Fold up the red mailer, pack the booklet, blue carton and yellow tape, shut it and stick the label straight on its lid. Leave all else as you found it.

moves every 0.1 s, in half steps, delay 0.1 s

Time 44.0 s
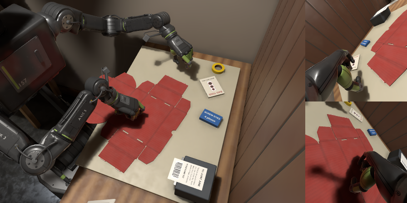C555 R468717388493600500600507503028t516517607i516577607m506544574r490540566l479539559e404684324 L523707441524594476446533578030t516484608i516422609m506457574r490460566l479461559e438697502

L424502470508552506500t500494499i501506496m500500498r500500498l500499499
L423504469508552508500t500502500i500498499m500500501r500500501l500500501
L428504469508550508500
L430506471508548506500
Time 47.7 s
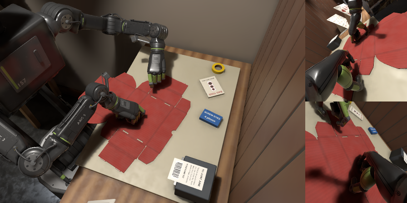C555 R469723387496600500600504503027t515517607i517575605m506544574r490540566l479539559e402687324 L491718428498598479509521597028t516483607i516423607m506457574r490460566l479461560e440696503

Ri498507507 L499510498
R492532500i498508507 L502508499
Rt501500500i498509507 L502508499
Ri498510507 L501510498
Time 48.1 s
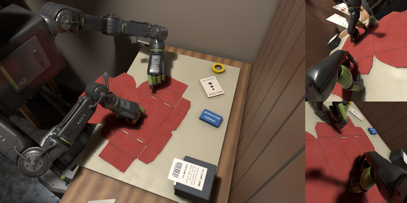C555 R469723387497600500600503503027t516517607i517574606m506544574r490540566l479539559e402687323 L491720428498598479509521597028t516483607i516423607m506457574r490460566l479461560e439697503

Ri498511507 L501510498
L501510498
Rt502500500i498511507 L501510498
Ri498512507 L501510498
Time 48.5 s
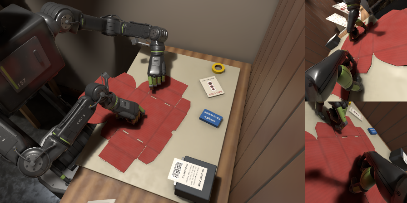C555 R469723387497600501600503503027t516517607i517574606m506544574r490540566l479539559e402688323 L491722428498598479509521597028t516483607i516423607m506457574r490460566l479461560e439697502

L501500498
Lt500501500
Ri498512507
L502500499
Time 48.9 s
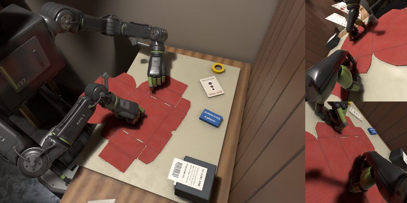C555 R469723387497600501600503503027t517517606i516575606m506544574r490540566l479539559e402688323 L491722428498598480509520597028t516483607i516423607m506457574r490460566l479461560e439697502

Ri498513507
Rt500499500
L501500498
L498500494
Ri498514506 L496500493
L496500491
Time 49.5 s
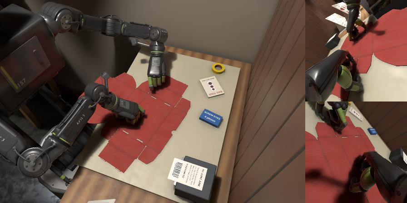C555 R469723387497600501600503503027t516517606i516575606m506544574r490540566l479539559e402688323 L491722428498598479509521597028t516483607i516423607m506457574r490460566l479461560e438698502

L497500490
L497500490
Rt500498500 L497500490
L496500491
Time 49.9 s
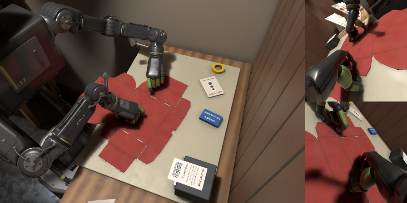C555 R469723387497600501600503503027t516517606i516575606m506544574r490540566l479539559e402688323 L490722426498598479509521597029t516483607i516423607m506457574r490460566l479461560e438698502

Ri498514506 L495502489t501499500
L501500498
L504502499
hold
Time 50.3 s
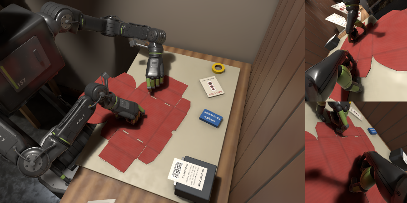C555 R469723387497600501600503503027t516517606i516575606m506544574r490540566l479539559e402688323 L489722426498598479509521597029t515484607i516423607m506457574r490460566l479461560e438698502

Ri498515506 Lt502498499
hold
Rt499497500
hold
L496500491
L492500486
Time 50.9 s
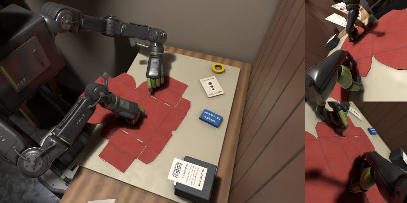C555 R469723387497600501600503503027t516517607i516575606m506544574r490540566l479539559e401688323 L490722426498598479509521597028t516483607i516423607m506457574r490460566l479461560e439698502

L492496486
Rt500497500 L494492487499498502500
L494486487t503496498
L494480487
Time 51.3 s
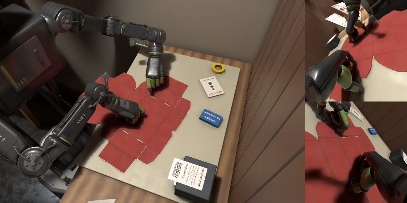C555 R469723387497600500600503503028t515517607i516576606m506544574r490540566l479539559e402688323 L489721426498598480508521598030t515485608i516423607m506457574r490460566l479461560e439698502

Rt501498500 L492474484t504495497
L490470478
Rt502498500 L487472474t504495497
L484476471t504495497
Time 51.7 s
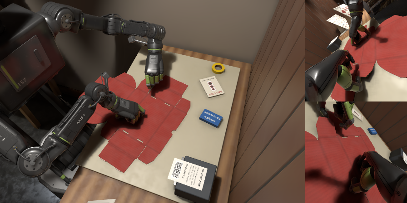C555 R469722387497600500600503503028t515517607i516576606m506544574r490540566l479539559e401688323 L488715424499598480508520598029t516484607i516423607m506457574r490460566l479461560e441696502

L483482467
L483488465t501499499
L483494467t499500501i500503500m500500499r500500499l500500499
Ri498513506 L484498469t499498501i501506499m500500497r500500497l500500497
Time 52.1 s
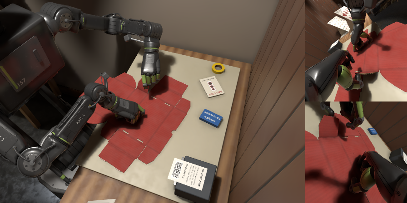C555 R468722387497600501600503503029t516517607i516577606m506544574r490540566l479539559e401688323 L485709420498598480509520598024t518478604i516423607m506457574r490460566l479461560e443695501

L484502471t499493500i501510497l501500497
Ri498512506 L484506471t500491499i502510497m500500497r500500497
L484508471t500490498i502509497m500500497r500500497l501499498
L484508471t499505502i499497503m500500503r500500503l500500503
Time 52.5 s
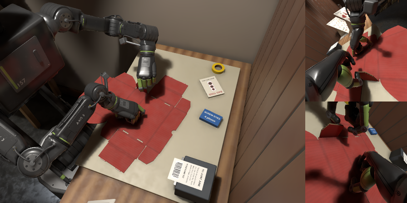C555 R469722387497600501600503503029t516517607i516577606m506544574r490540566l479539559e402688323 L481709413498598480508521598011t517471604i518434605m506457570r490460563l479461557e444696499

L485512473t499506501r500499503l500500502
Ri498511507 L488516476t500507503i499496503r500500504l500501503
L489522480t500501501i500503500m500500501r500500501
L489526482t501497500i501506498m500500498r500500498l500500499
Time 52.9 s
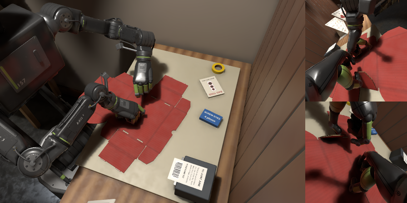C555 R469722387497600501600503503029t516516607i516577606m506544574r490540566l479539559e402688323 L477711408498598479508521597017t517476606i517431608m506457574r490460566l479461559e444698497

Rt502499500 L492528486t500497499m500500497
L494530487t500496499i500503499m500500497r500500497l500500498
L495530489t500500501i499497502m500500502r500500502l500500502
L496528491m500500502r500500502l500500502
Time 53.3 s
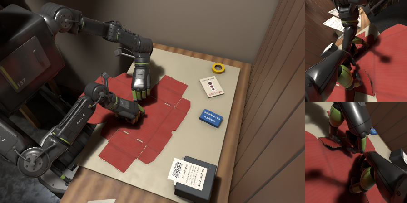C555 R469722387497600501600503503029t516516607i516576606m506544574r490540566l479539559e402688323 L475717406498598479508521597010t517472605i518436606m506457571r490460563l479461557e442701496

L498518494t500502502m500500502
Rt501500500 L503502497t500507503i499494500m500500502r500500501
L509470502t500508502
L514442505t500508501
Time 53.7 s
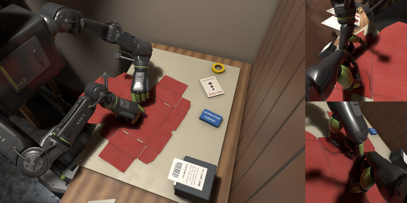C555 R469722387497600501600503503029t516516607i516576606m506544574r490540566l479539559e402688323 L475719405498598479508521597017t517476608i517430608m506457574r490460566l478461559e440702495

Ri498511507 L516428504t500504499
L516432500t499504499i499495500e536480488
L529462484507488502500e538488473
L543492468514476505500e543492458
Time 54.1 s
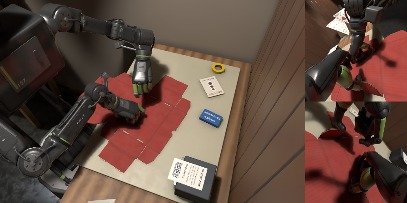C555 R469722387497600501600503503029t516516607i516576606m506544574r490540566l479539559e402688323 L477706406498598479508521597025t517482607i516427608m506457575r490460566l478461559e447698494

Rt501501500 L551504460518472506500
L552506461518472506500
L550508462518472504500t500499500
L550508462518472504500
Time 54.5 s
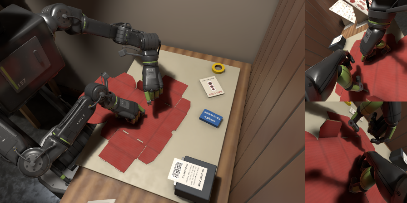C555 R469722387497600501600503503028t517517607i516576606m506544574r490540566l479539559e402688323 L488706398497600493486507599029t516484607i516423608m506457575r490460566l478461559e456696484

R493532498 L549506460518472504500
L551506460518472504500
L550506462516472504500
L550506462516472504500
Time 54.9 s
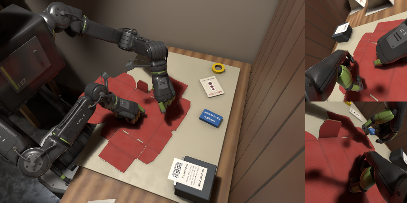C555 R469722387497600501600503503028t517517607i516576606m506544574r490540566l479539559e402688323 L499708390493600505466493594028t516483607i516423608m506457575r490460566l478461559e464693471

Rt500500499 L550508462518472504500
L550510462518472504500
L547518465516474504500
Rt499499500 L542530470513478503500
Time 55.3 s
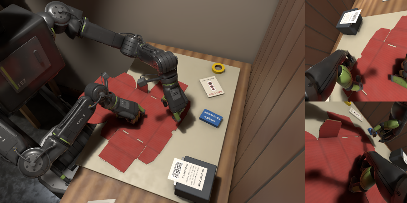C555 R469722387497600501600503503027t517518606i516576606m506544574r490540566l479539559e402688323 L509710383487598515448480583028t516483607i516423608m506457575r490460566l478461559e469689456

L533546477508488500500
L523550484
L511534493
hold
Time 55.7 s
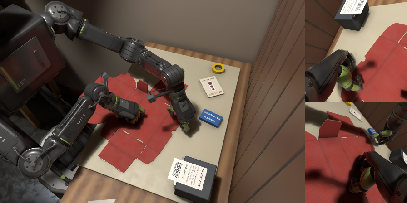C555 R469722387497600501600503503027t516517606i516576606m506544574r490540566l479539559e402688323 L516719378485597520442475577028t516483607i516423608m506457575r490460566l478461559e470688448

hold
Ri498512506
hold
Ri498513506
L502502501
hold
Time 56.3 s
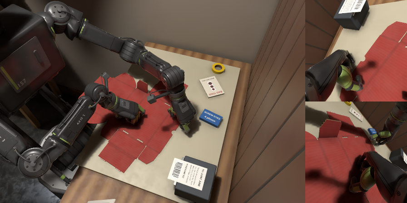C555 R469723387497600501600503503027t516517606i516576606m506544574r490540566l479539559e402688323 L516719378486597519442476578028t516483607i516423608m506457575r490460566l478461559e470689448

L502502501
Rt499499501
hold
Rt499498501
L502502499
Rt499498500 L502506499
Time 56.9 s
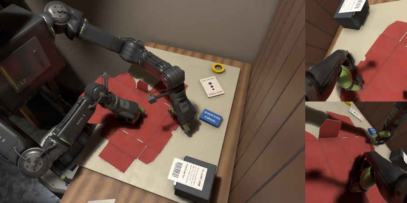C555 R469722387497600501600503503027t516518607i516576606m506544574r490540566l479539559e402688323 L516720378486597519442476578028t516483607i516423608m506457575r490460566l478461559e470689448

L499510498
L500510500
L500510500
L502510499
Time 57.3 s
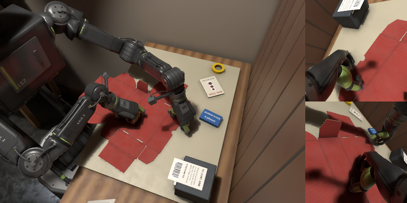C555 R469722387497600501600503503028t516517607i516576606m506544574r490540566l479539559e402688324 L516722378486597519442476578028t516483607i516423608m506457575r490460566l478461559e469689448

Rt499498500 L502510499
L500498500i500499500
hold
Rt500497500
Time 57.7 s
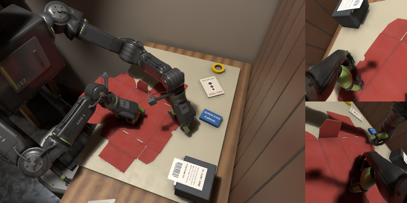C555 R469722387497600501600503503028t516517607i516576606m506544574r490540566l479539559e402688324 L516723378486597519442477578027t516483607i516424607m506457575r490460566l478461559e469690448

Ri498512507
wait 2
L500500500
L497500503
L493500506
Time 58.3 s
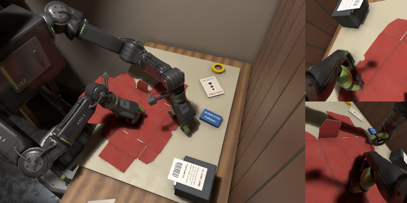C555 R469722387497600501600503503028t516517607i516576606m506544574r490540566l479539559e402688324 L516722378486597519442476578028t516483607i516423607m506457575r490460566l478461559e469690448

L493500506
L493500504
L493500504
L493500504
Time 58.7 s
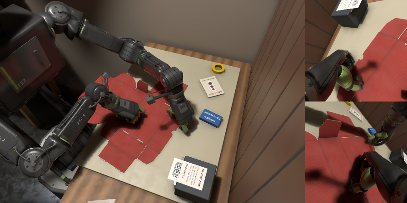C555 R469722387497600501600503503028t516517607i516576606m506544574r490540566l479539559e402688324 L514722379486597519442476578028t516483607i516423607m506457575r490460566l478461559e469690450

L493500504
Ri498513506 L491500504
L491500506i500501500
L491502506501500502500
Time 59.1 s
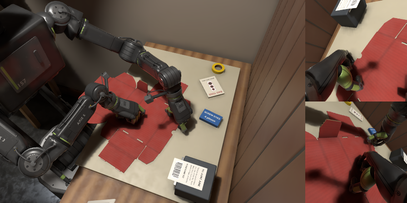C555 R469722387497600501600503503028t516517607i516576606m506544574r490540566l479539559e402688324 L513722380486597519442476578029t516483607i516421608m506457575r490460566l478461559e468691451

Rt500498499 L489502505i501505500
L487504506i501506499
Rt501498499 L501502498i501508499
Ri498514506 Li502510498
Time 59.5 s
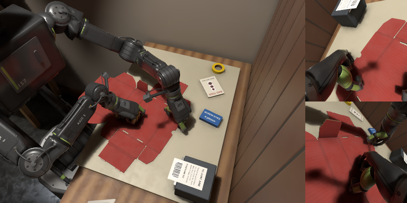C555 R469722387497600501600503503028t516516607i516575606m506544574r490540566l479539559e402688324 L512722381486597519441477577031t516483607i515417608m506457575r490460566l478461559e468692452

Li502510498
L497502503500500500500i501509498
hold
Li502509498
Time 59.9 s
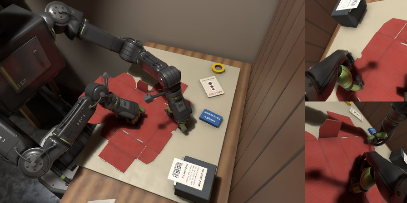C555 R469723387497600501600503504028t516517607i516576606m506544574r490540566l479539559e402688324 L513722380485597519441476577029t516483607i516420608m506457575r490460566l478461559e468691451

L493504504i502510498
L487504507502504501500
L484502508i502511497
L486498508
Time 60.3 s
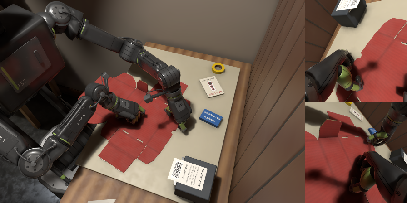C555 R469723387497600501600503504028t516517607i516576606m506544574r490540566l479539559e402688324 L513722381486597519441476577029t516483607i515419608m506457575r490460566l478461559e468692452

Rt500499500 L487492506i502515496
L487484506i503517496
R493530498 L484478508i503518495
L480476511i503519495
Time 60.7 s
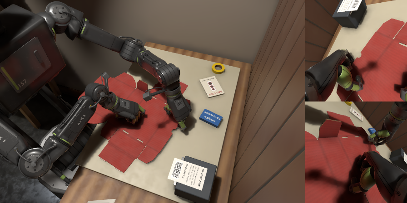C555 R469723387497600501600503504028t516517607i516576606m506544574r490540566l479539559e402688323 L512719381486597519441476577031t516483607i515417609m506457575r490460566l478461559e468691452

L476478512i504520494
Ri498515506 L474480513i504521493
L471484514i504522493
L469490516i504521494
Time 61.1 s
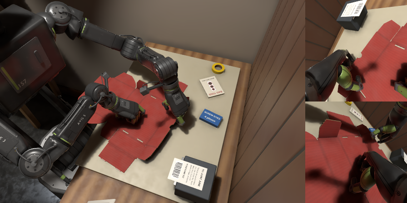C555 R469723387497600501600503504028t516517607i516576606m506544574r490540566l479539559e402688324 L510712383487597518441478577029t516483607i516420606m506457575r490460566l478461559e469690454

L473500515i503517497
L484508510i501508500
L499512502i499501504
L518516491i498496506
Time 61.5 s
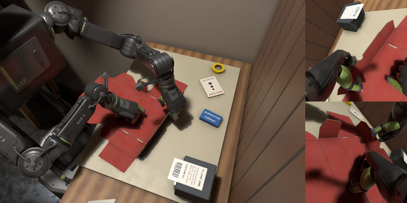C555 R469722387497600501600503504028t516517607i516576606m506544574r490540566l479539559e402688324 L506710385486597519442477578020t516483607i519439600m506457575r490460566l478461559e469690455

Rt501499499 L530524482i498493507
L534532481i498491506
Rt501499500 L527538485i498492505
L523536486i499492502
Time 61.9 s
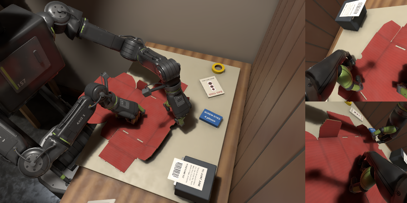C555 R469723387497600501600503504028t516517606i516577606m506544574r490540566l479539559e402688324 L511714381485597520442475578023t516483607i517432606m506457575r490460566l478461559e470688451

Ri498513507 L516534490i499493501
L507520496
Li500498499
Li500500499
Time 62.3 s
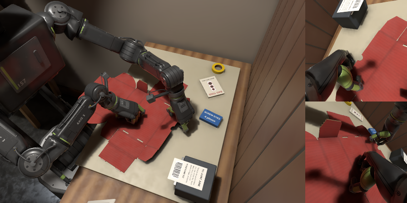C555 R469722387497600501600503504028t516517607i516576606m506544574r490540566l479539559e402688324 L514720379485597520442475578028t516483607i516423608m506457575r490460566l478461559e469689449

hold
L500502500
L497510503
L491514506
L484510510
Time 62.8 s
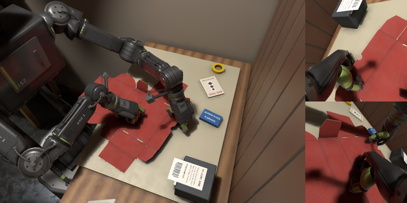C555 R469722387497600501600503504028t516517607i516576606m506544574r490540566l479539559e402688324 L514721379485597520442475578028t516483607i516423607m506457575r490460566l478461559e469690449

L479504514
L481498513
L484492510m500500499
L488482509m500500499
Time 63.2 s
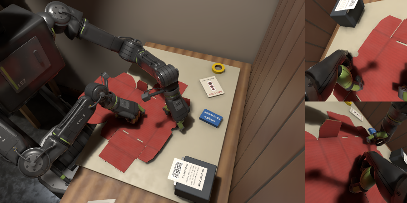C555 R469722387497600501600503504028t516517607i516576606m506544574r490540566l479539559e402688324 L510721382486597520442476578029t516483607i516421608m506456575r490460566l478461559e468692453

L486476510i501503499
L481472513i501505499
L475472517
L470476520i501507498
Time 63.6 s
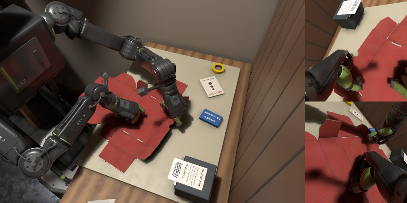C555 R469722387497600501600503504028t516517607i516576606m506544574r490540566l479539559e402688324 L507715384486597520442476578030t516483607i515419609m506456574r490460566l478461559e468691455

L466482521i501508498
L465488524i502510498
L463496526i502510497
L463502524i502510497m500499502
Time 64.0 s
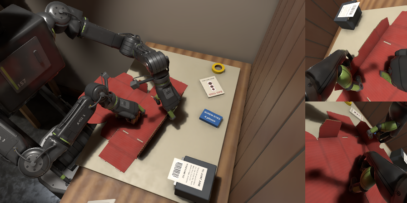C555 R469722387497600501600503504028t516517607i516576606m506544574r490540566l479539559e402688324 L501711388486597519442476578029t516483607i516420608m506457573r490460566l478461559e468692459

L465508524i501508498
L467514523i501508498
L468520521
Rt500500499 L472526520i501505499
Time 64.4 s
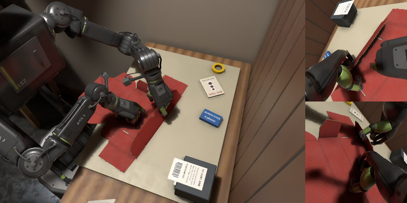C555 R469722387497600501600503504028t516517607i516576606m506544574r490540566l479539559e402688324 L494713392486597520442476578027t516483607i516425606m506456575r490460566l478461559e465694465

L479526514i500504500
Li500505501
Li500506502
Rt500499500 Li500506503
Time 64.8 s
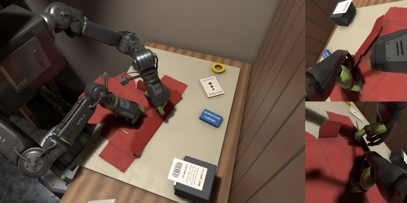C555 R469723387497600501600503504027t516517606i516576606m506544574r490540566l479539559e402688324 L492715394487597518441478578028t516483607i516423605m506456575r490460566l478461559e463696469

L491504504
L500476500i500506504
L510454499502506501500t499507507i499499512
L522444505495510495500t499508508i500499511
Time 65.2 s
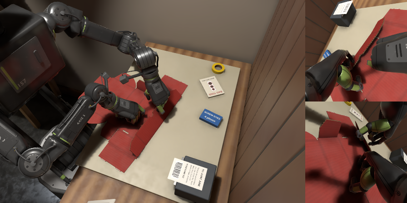C555 R469723387497600501600503504027t516517606i516576606m506544574r490540566l479539559e402688324 L492712395486597519442476578029t516483607i516421609m506456575r490460566l478461559e464695468

L532452512489516490500i500494509
L538464519484522488500i500497503
Rt499499500 L540472525481526484500i500498500
L541476529481526484500i500498497
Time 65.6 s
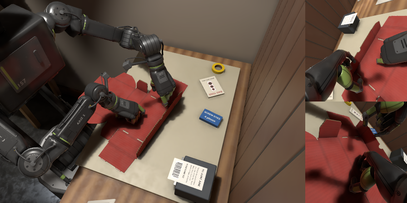C555 R469723387497600501600503503028t516517606i516576606m506544574r490540566l479539559e402688324 L498702397494599513450486585038t515490615i515418621m506456575r490460566l478461559e466690470

L533480522484520488500i500499496
Rt500499500 L519488509492510492500i500499497
hold
hold
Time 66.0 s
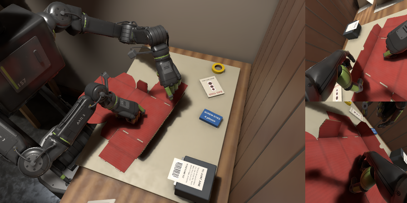C555 R469722387497600501600503503028t516517607i516576606m506544574r490540566l479539559e402688324 L505698401505600502462500593039t515491615i515416617m506456575r490460566l478461559e465689477

Ri498514506
hold
hold
L501502498
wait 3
Rt501499500 L509498496492512500500t500504506i500492508
